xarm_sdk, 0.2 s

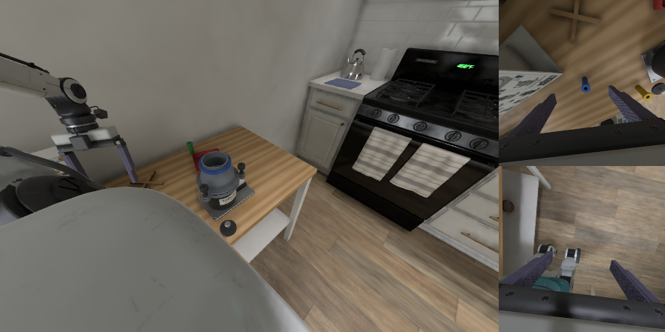R 313 -203 355, 0 0 -100, 0 -100 0, 128. L 77 615 179, -14 -23 -96, 87 -50 0, 117. Base. Head 45 42. Camera 130 59 565, 53 52 -67, 71 -71 0
right.set_servo_cartesian([312.8, -203.0, 355.1, -180.0, 0.0, 0.0])
right.set_gripper_position(850)
left.set_servo_cartesian([76.9, 614.8, 179.3, -179.8, 15.5, 60.1])
left.set_gripper_position(774)
base.move(0.0, 0.0, 0.0)
head.move(44.8, 42.0)

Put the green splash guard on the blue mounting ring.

right.set_servo_cartesian([312.1, -203.1, 355.3, -180.0, 0.0, 0.0])
left.set_servo_cartesian([76.2, 614.8, 180.3, -179.9, 15.5, 60.1])
base.move(-16.5, 0.0, -0.3)
